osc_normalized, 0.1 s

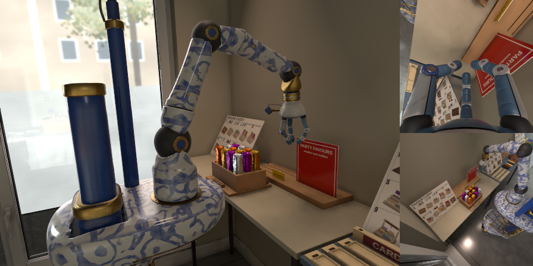R 522 -9 247, 8 1 -100, 100 1 8, 21, tips 0 -19 145, 16 9 145, -16 9 145. Base. Camera -127 -691 449, 37 91 -18, 92 -38 -5

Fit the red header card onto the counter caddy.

[0.135, 0.009, 0.019, -0.002, -0.018, 0.003, 0.81, 0.000, 0.038, -0.018, -0.048, -0.027, -0.025, 0.049, -0.031, -0.025, 0.000, 0.000, 0.000]
